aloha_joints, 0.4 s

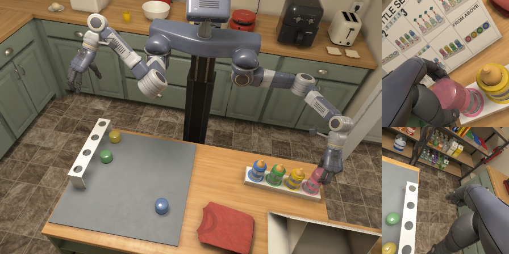R joints -8 108 46 95 -77 -115 -57, 400 -413 405, 0 0 -100, 91 -42 0, 96, tips 15 -12 123, 21 106 124, 4 106 125, -13 107 122, -28 104 102. L joints 90 86 -81 65 99 -63 -29, 450 609 150, 0 0 -100, -100 0 0, 50, tips 15 -14 124, 23 -79 126, 6 -79 125, -10 -43 56, -22 -41 51. Torso joints 612. Base. Camera 1198 104 1113, -68 -7 -73, -17 98 7
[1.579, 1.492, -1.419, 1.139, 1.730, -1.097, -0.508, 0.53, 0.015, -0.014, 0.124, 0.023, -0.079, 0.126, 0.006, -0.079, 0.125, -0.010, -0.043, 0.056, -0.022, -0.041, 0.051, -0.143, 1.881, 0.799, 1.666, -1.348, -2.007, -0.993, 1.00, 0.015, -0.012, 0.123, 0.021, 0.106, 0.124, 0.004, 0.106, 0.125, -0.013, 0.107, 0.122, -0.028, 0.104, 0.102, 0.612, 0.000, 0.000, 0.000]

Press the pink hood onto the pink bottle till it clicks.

[1.574, 1.466, -1.428, 1.130, 1.716, -1.081, -0.519, 0.36, 0.018, -0.055, 0.112, 0.022, -0.057, 0.121, 0.006, -0.060, 0.120, -0.010, -0.043, 0.056, -0.021, -0.041, 0.051, -0.148, 1.879, 0.797, 1.665, -1.348, -2.006, -0.988, 1.00, 0.015, -0.012, 0.123, 0.021, 0.106, 0.124, 0.004, 0.106, 0.125, -0.013, 0.107, 0.122, -0.028, 0.104, 0.102, 0.611, 0.000, 0.000, 0.000]
